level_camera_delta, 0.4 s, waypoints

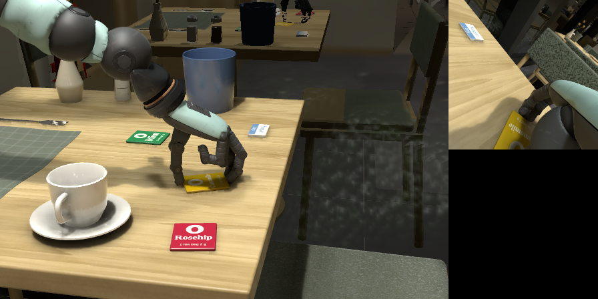R -37 405 903, 0 100 0, 98 0 21, 66, tips 15 6 124, 24 87 126, 5 87 125, -11 40 63, -27 38 57. Camera 1170, -1 37 93, 100 1 0

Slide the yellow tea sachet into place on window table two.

R489501503501514500497t500502500i500499500m500500500r500500500l500500500
